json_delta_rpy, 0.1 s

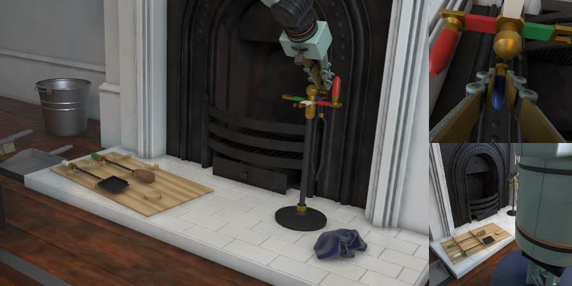R 907 -827 502, 72 -1 -70, 1 100 0, 20. Base. Camera -617 -1477 794, 78 54 -30, 58 -82 3

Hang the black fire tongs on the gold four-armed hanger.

{"arm": {"position": {"x": -1.2, "y": 0.1, "z": -3.5}, "grip": 0.06}}
